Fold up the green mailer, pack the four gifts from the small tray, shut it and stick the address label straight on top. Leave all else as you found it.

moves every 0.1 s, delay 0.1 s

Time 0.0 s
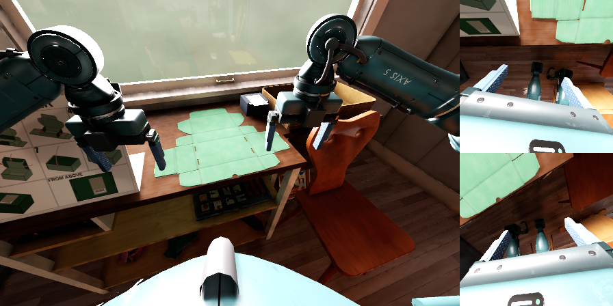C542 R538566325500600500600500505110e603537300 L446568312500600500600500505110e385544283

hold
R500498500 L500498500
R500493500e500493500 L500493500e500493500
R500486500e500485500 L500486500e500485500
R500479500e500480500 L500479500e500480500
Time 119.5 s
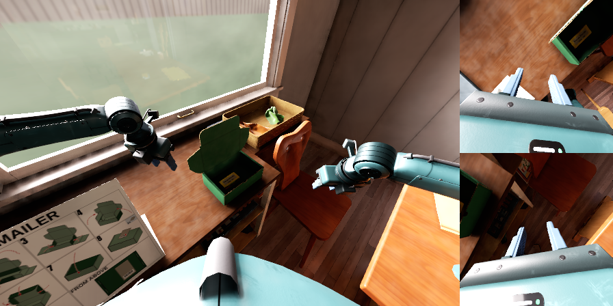C542 R576612330502593536600500495042e630550261 L444597341507597524597500474053e382537281

L428505510500485501500e482503472
L428508504500485501500e482505469
L429510496500485500500e484504469
L431514490500486500500
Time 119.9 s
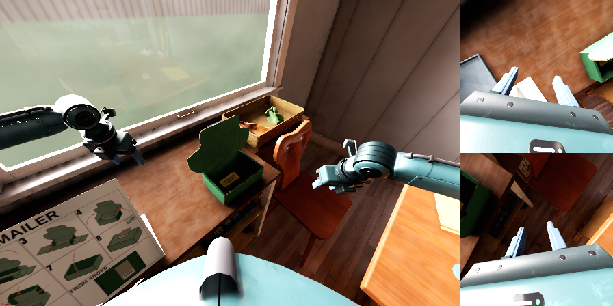C542 R576612330502593536600500495042e630550261 L413598345501597524600500497076e374538267

L432517485500487500500
L435520479500488501500
L437522476500488501500
L437523473500489500500
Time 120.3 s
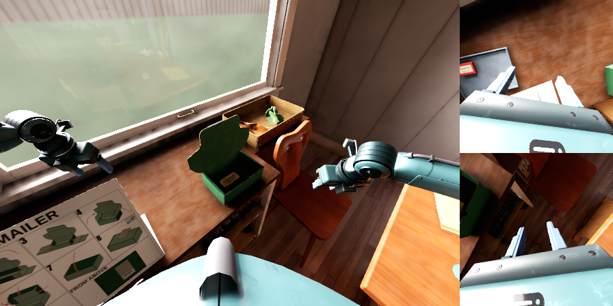C542 R576611330502593536600500495042e630550261 L387604340497597524599499514083e368541253

L437523472500489500500
L438523473500489501500
L438523473500489501500
L439523473500489500500
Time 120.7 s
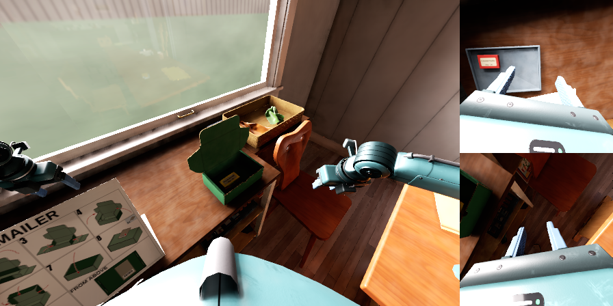C542 R576611330502593536600500495042e630550261 L361614328493597523595500530083e366543242

L441522473500489500500
L445520476500490501500
L456516481500492501500
L468512486500494501500
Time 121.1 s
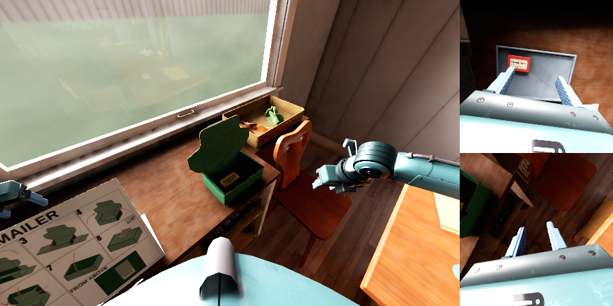C542 R576611330502593536600500495042e630550261 L332624315489597521588500547083e365544239

L483506492
L494502497500499500500
hold
hold
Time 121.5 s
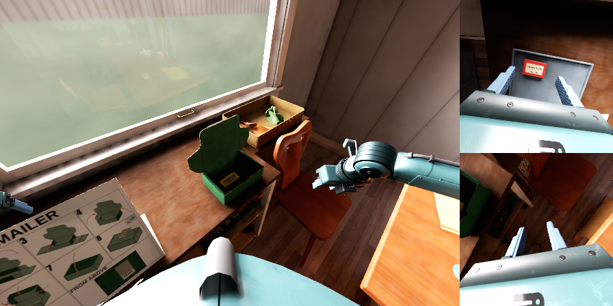C542 R576611330502593536600500495042e630550261 L323628311488597521586500552083e365545240

hold
hold
hold
L500514500500500500497
L500528499500500500497
